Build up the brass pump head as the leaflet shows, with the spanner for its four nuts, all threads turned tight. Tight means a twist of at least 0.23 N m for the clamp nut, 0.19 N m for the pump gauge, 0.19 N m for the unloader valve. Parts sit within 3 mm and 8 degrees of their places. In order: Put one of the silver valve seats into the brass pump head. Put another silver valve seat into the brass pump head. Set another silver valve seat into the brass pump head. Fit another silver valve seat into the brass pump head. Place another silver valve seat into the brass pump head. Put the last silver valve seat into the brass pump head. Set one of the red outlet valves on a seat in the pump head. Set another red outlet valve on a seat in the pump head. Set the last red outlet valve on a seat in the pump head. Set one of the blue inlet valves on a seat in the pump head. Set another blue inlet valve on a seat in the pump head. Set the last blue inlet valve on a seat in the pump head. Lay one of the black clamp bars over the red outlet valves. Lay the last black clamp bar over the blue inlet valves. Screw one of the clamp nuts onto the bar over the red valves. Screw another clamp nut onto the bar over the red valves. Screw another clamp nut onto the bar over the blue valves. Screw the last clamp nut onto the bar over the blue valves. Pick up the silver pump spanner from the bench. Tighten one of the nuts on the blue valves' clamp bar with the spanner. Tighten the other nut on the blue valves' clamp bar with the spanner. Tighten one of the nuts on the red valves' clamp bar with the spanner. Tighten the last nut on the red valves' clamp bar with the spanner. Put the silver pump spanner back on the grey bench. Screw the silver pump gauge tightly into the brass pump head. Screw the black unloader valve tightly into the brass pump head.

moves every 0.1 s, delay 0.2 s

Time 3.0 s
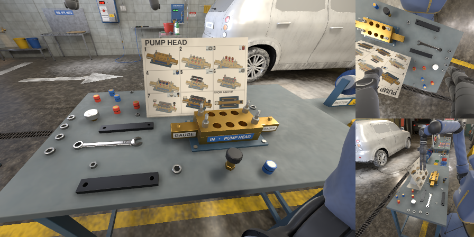C538 R465493354499600500406499465152t500408677i515590678m485590678e562424300 E480537

R499499498
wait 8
Rt500501500i500499500m500499500
Rt500509500i500491500m500491500
Rt500512500i500488500m500488500e499498495
Rt500511500i500489500m500489500
Rt500509499i500490499m500490499
Rt500507499i500489499m500489499
R500499500t500506500i500489500m500489500
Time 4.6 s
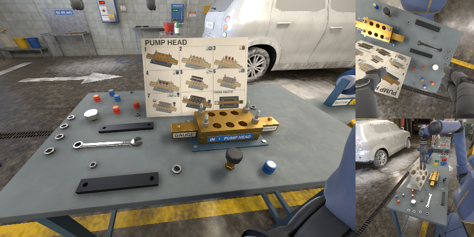C538 R464493354499600500406499465137t500420677i515579679m485579679e562424298 E480537

Rt500506500i500488500m500488500
Rt500507500i500488500m500488500
R499499498t500508500i500488500m500488500
Rt500508500i500488500m500488500
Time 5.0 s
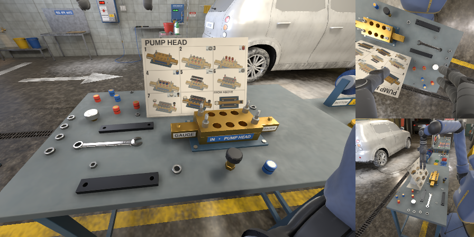C538 R465493354499600500406499465116t500427677i515566678m485566678e562424298 E480537

Rt500509500i500488499m500488499
Rt500509500i500488495m500488495
Rt500509500i500488489m500488489
Rt500509500i500487484m500487484
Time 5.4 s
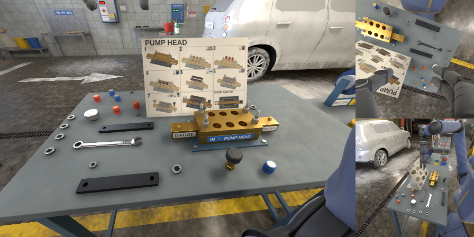C538 R465493354499600500406499465092t500437677i515551678m485551678e562424298 E480537

Rt500510500i500489487m500489487
Rt500512493i500490492m500490492
Rt500512488i500497497m500497497
Rt500512483i500497499m500497499
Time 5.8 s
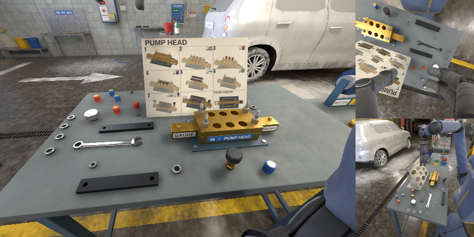C538 R465493354499600500406499465064t500448677i515534663m485534663e562424298 E480537

Rt500512488i500498500m500498500
Rt500509494i500500501m500500501
Rt500500504i500497499m500497499
Rt500495503i500499500m500499500
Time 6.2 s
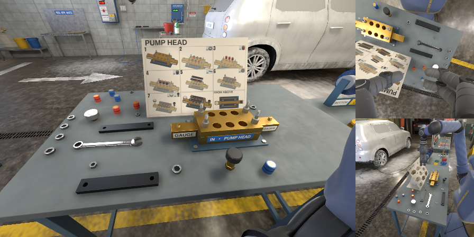C538 R465493354499600500406499465043t500464661i515530660m485530660e562424298 E480537

Rt500499499
Rt500503496
hold
Rt500503498
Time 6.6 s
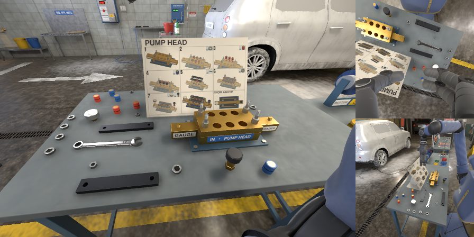C538 R465493354499600500406499465041t500464662i515528660m485528660e562424298 E480537

Rt500502499
Rt500502500
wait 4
R499498498
R499498497
hold
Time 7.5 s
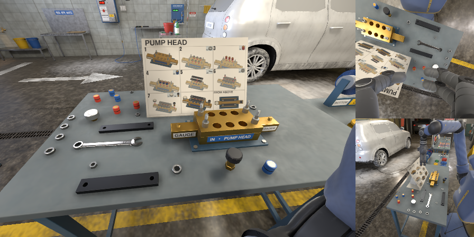C538 R465493354499600500406499465036t500470659i515528660m485528660e562424298 E480537

hold
hold
hold
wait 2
R499499498e502498504
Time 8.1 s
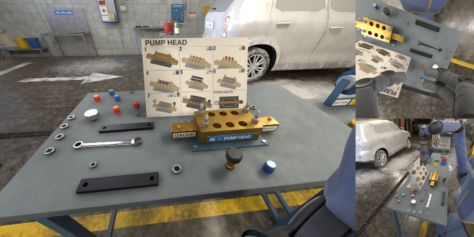C538 R465493354499600500406499465036t500470659i515528660m485528660e562424298 E480537

Re504497507
Re505496509
Re506496510
R499499498e507495511
Re507495512
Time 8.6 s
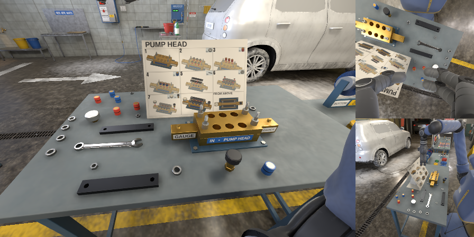C538 R464495354500600500406500465036t500470659i515528660m485528660e563424300 E480537

Re507495513
Re508494514
Re508493515
Re509492515
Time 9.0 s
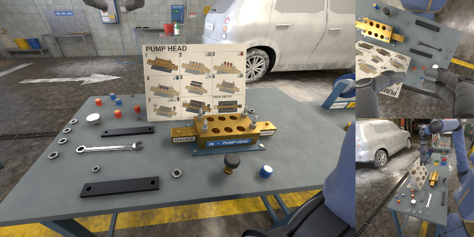C538 R464499354500600500406500465036t500470659i515528660m485528660e565426303 E480537

Re509491516
Re508491517
Re508491517
Re508490517
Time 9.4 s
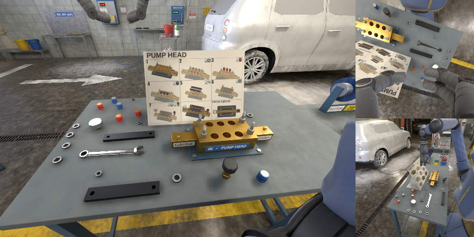C538 R464505354500600500406500465036t500470659i515528660m485528660e568428309 E480537

Re508489517
R499500498e508489518
Re508489518
Re507489518
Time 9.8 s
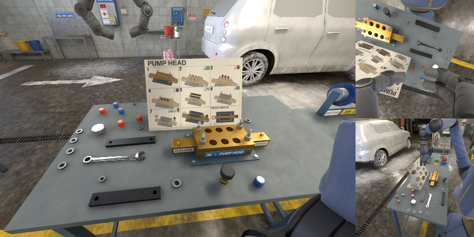C538 R464513354500600500406500465036t500470659i515528660m485528660e571432315 E480537

Re506489517
Re506489516
Re506489516
Re505489515
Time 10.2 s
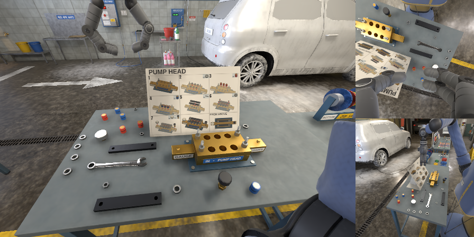C538 R464522354500600500406500465036t500470659i515528660m485528660e573435321 E480537

Re504489515
Re504489515
R500498498e504488515
Re504488515
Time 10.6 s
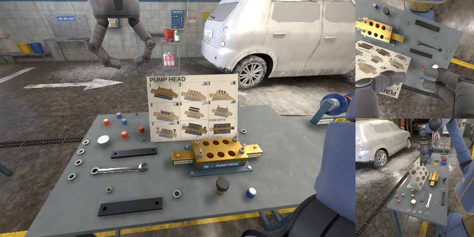C538 R464531354500600500406500465036t500470659i515528660m485528660e574439327 E480537

Re503488514
Re502489514
Re502489513
Re501489513
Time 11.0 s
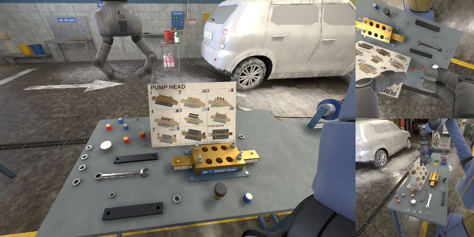C538 R464540354500600500406500465036t500470659i515528660m485528660e575443332 E480537

Re501489513
Re501489513
R499498498e501488512
Re501488512
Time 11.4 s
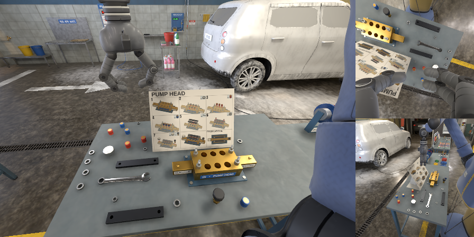C538 R464549354500600500406500465036t500470659i515528660m485528660e574446337 E480537

Re500489512
Re500489512
Re500489512
Re500489512
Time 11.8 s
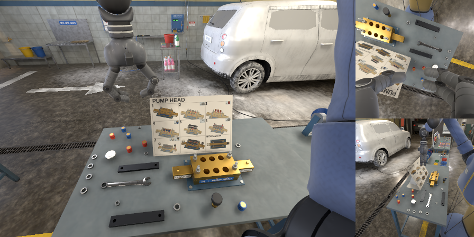C538 R464558354500600500406500465036t500470659i515528660m485528660e574449341 E480537

Re499489512
Re499489512
Re499489511
R499498498e499489510
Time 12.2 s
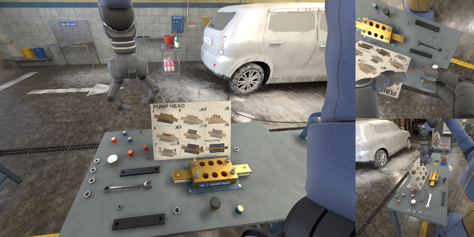C538 R464566353500600500406500465036t500470659i515528660m485528660e573453345 E480537

Re499490511
Re499491510
Re499493509
Re500494507
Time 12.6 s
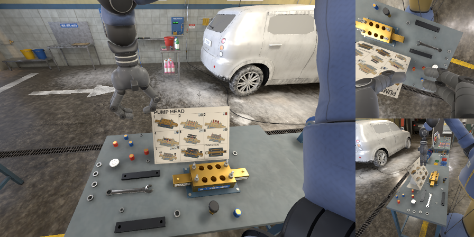C538 R464575353500600500406500465036t500470659i515528660m485528660e571456349 E480537

Re500495506
Re500495506
Re500496506
Re501497505
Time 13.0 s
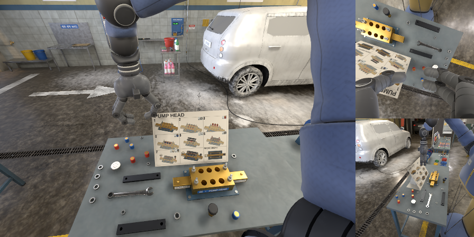C538 R464581353500600500406500465036t500470659i515528660m485528660e570459352 E480537

R500498498e501498504
Re502498504
hold
hold
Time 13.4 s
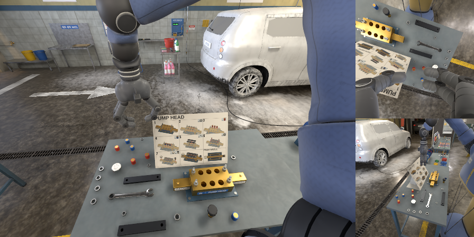C538 R464584353500600500406500465036t500470659i515528660m485528660e569460353 E480537

hold
hold
B500501499
B498506493
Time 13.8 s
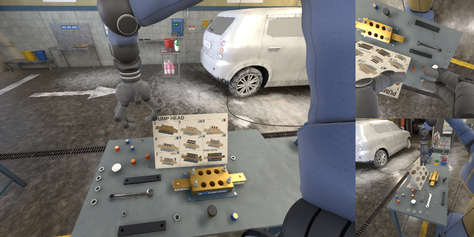C538 R464585353500600500406500465036t500470659i515528660m485528660e569461354 E480537

B494516480
B489529465
B486540452
B483549441
